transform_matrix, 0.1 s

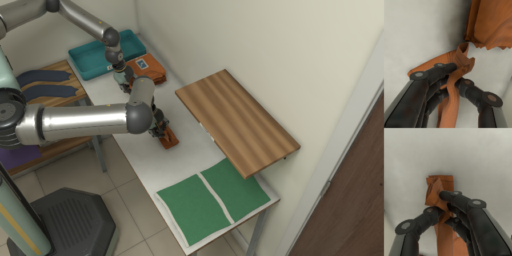R 565 -150 860, 21 0 -98, -98 1 -21, 1, tips 0 -14 145, 23 -4 144, 0 5 149, -23 -4 145. L 573 140 865, 21 0 -98, 98 1 21, 2, tips 0 17 145, 23 5 144, 0 -3 148, -23 3 145. Base. Camera 151 -1064 2130, 33 53 -78, 85 -53 1
right matrix: -0.009 -0.978 0.210 0.565 -1.000 0.008 -0.004 -0.150 0.003 -0.210 -0.978 0.860; gripper: 0.001; thumb: 0.000 -0.014 0.145; index: 0.023 -0.004 0.144; middle: 0.000 0.005 0.149; ring: -0.023 -0.004 0.145
left matrix: -0.010 0.979 0.206 0.573 1.000 0.010 0.005 0.140 0.003 0.206 -0.979 0.865; gripper: 0.002; thumb: 0.000 0.017 0.145; index: 0.023 0.005 0.144; middle: 0.000 -0.003 0.148; ring: -0.023 0.003 0.145
base: 0.000 0.000 0.000

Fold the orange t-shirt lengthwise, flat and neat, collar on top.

right matrix: -0.009 -0.976 0.217 0.562 -1.000 0.009 0.001 -0.150 -0.003 -0.217 -0.976 0.858; gripper: 0.000; thumb: 0.000 -0.001 0.139; index: 0.023 -0.007 0.144; middle: 0.000 -0.006 0.143; ring: -0.023 -0.007 0.143
left matrix: -0.019 0.976 0.218 0.570 1.000 0.019 0.004 0.140 -0.001 0.218 -0.976 0.861; gripper: 0.000; thumb: 0.000 0.005 0.140; index: 0.023 0.006 0.143; middle: 0.000 0.007 0.143; ring: -0.023 0.007 0.143
